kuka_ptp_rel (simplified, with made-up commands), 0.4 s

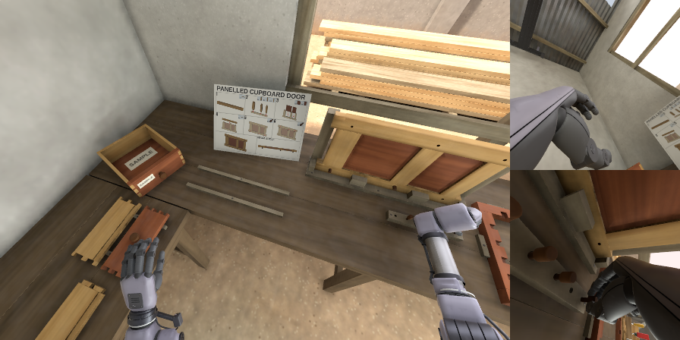R joints 19 38 58 -15 -61 21, 443 -743 49, -39 -51 -76, 79 -61 0, 7, tips 15 36 124, 21 59 126, 5 58 125, -11 40 62, -27 38 56. L joints -32 -3 116 -4 33 2, 398 259 172, 98 0 -17, -17 0 -98, 62, tips 15 -8 124, 24 -85 125, 5 -86 125, -14 -86 122, -36 -86 109. Torso joints 428. Base. Head -3 54. Camera 233 -4 752, 59 -3 -81, -5 -100 0

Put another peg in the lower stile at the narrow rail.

R: PTP_REL {A1 -0.73, A2 2.49, A3 5.50, A4 2.50, A5 -3.84, A6 4.69}
R: GRIP(0.0)
R: SET_ring({ring_x -0.1, ring_y 1.0, ring_z -3.2})
R: SET_little({little_x -0.1, little_y 0.0, little_z -2.7})
L: PTP_REL {A1 0.00, A2 0.09, A3 0.04, A4 0.12, A5 -0.04, A6 -0.07}
L: GRIP(61.8)
